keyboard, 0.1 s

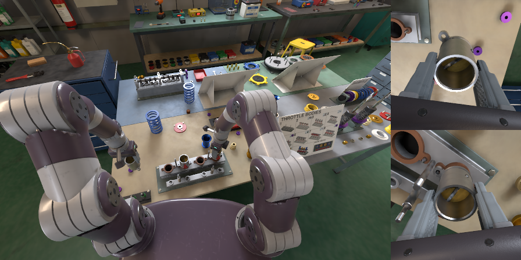R 119 722 413, 0 100 0, 51 0 86, 50. L -294 629 313, 0 100 0, -99 0 -11, 50. Base. Head 0 52. Camera 1607, 0 79 61, 100 0 0

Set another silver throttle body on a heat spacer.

R> f4 x10 L> x10
